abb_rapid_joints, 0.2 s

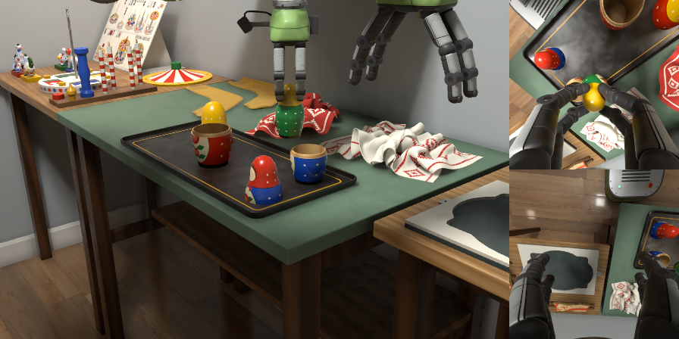R joints 21 -13 80 46 121 147 10, 479 -352 235, 0 0 -100, 0 100 0, 126, tips 18 -74 147, 18 74 147, -18 74 147, -18 -74 147. L joints -27 32 18 53 134 128 25, 569 -49 157, 0 0 -100, 72 69 0, 10, tips 19 12 145, 18 -14 146, -18 -13 146, -18 14 145. Torso joints 798. Camera -162 -755 399, 63 69 -36, 73 -68 -3
T_ROB_R: MoveAbsJ [21.1,-13.5,79.5,46.3,120.6,147.0,9.5], vmax, fine, tool0;
T_ROB_R: g_MoveTo 126.1;
T_ROB_R: Set_thumb [18.4,-73.8,146.7];
T_ROB_R: Set_index [18.4,73.7,146.7];
T_ROB_R: Set_middle [-18.4,73.7,146.7];
T_ROB_R: Set_ring [-18.4,-73.7,146.7];
T_ROB_L: MoveAbsJ [-26.8,31.5,18.2,52.7,134.1,128.3,24.9], vmax, fine, tool0;
T_ROB_L: g_MoveTo 9.8;
T_ROB_L: Set_thumb [19.0,12.1,145.2];
T_ROB_L: Set_index [18.4,-13.7,145.6];
T_ROB_L: Set_middle [-18.4,-13.2,145.5];
T_ROB_L: Set_ring [-18.4,14.5,145.5];
Set_torso [798.3];

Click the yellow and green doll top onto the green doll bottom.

T_ROB_L: MoveAbsJ [-29.4,34.9,14.2,52.9,135.2,127.2,49.5], vmax, fine, tool0;
T_ROB_L: g_MoveTo 0.0;
T_ROB_L: Set_thumb [18.4,1.7,140.6];
T_ROB_L: Set_index [20.4,4.3,137.6];
T_ROB_L: Set_middle [-16.4,3.8,137.5];
T_ROB_L: Set_ring [-17.4,-4.5,136.5];
